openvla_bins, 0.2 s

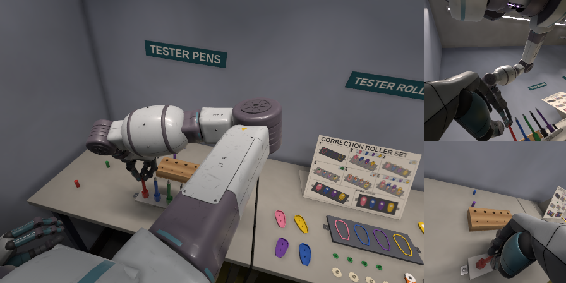R -279 134 809, -17 82 54, 78 -22 58, 0, tips 17 47 152, 34 66 154, 9 69 154. L -470 280 616, 71 -12 69, -28 86 43, 30, tips 22 -33 154, 30 -83 155, 6 -84 154. Base. Camera 1598, 8 -80 -60

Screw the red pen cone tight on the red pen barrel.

128 128 128 132 95 103 0 123 118 131 130 132 129 128 135 131 128 128 128 128 128 128 64 128 128 128 128 128 128 128 128 128 128 128 128
